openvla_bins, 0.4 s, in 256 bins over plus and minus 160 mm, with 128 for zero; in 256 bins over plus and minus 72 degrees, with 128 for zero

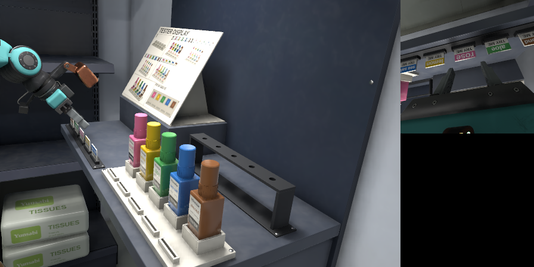R -361 -38 970, 51 64 58, -52 -31 80, 61. Camera 1165, 9 -95 -31

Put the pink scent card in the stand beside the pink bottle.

126 149 135 128 128 128 142
